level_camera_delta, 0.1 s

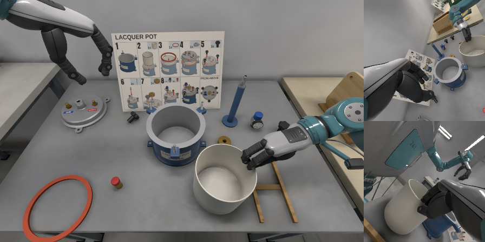R 178 392 185, -43 90 -8, -88 -44 -16, 0, tips 15 39 123, 21 53 125, 4 56 125. L -177 190 284, 0 100 0, -75 0 -67, 30, tips 15 -24 124, 21 -69 125, 4 -70 125. Base. Head 0 50. Camera 1283, 0 77 64, 100 0 0

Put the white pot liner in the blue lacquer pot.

R500499501500500500499t501516494i499488495m500494497 L500500500500500500501t500500500
